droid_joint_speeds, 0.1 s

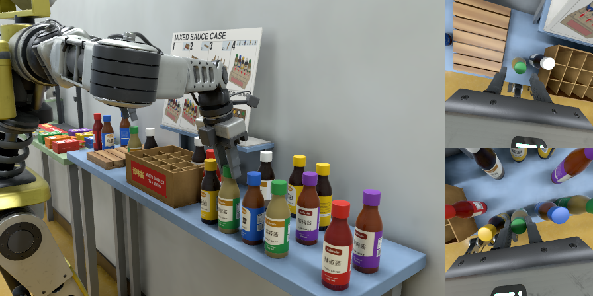R joints 115 98 -122 132 -107 74 -143, 333 -373 140, 26 0 -97, -1 -100 0, 29. L joints 111 56 -112 132 -99 75 -104, 376 192 187, 26 0 -97, -1 -100 0, 50. Torso joints 429. Base. Camera -213 -1031 390, 61 76 -23, 78 -62 0

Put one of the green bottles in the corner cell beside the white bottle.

[0.09, 0.02, 0.21, 0.04, 0.18, 0.23, -0.04, 1.00, 0.00, 0.01, 0.00, 0.01, 0.00, 0.00, 0.00, 0.55, 0.000, 0.000, 0.000, 0.00]
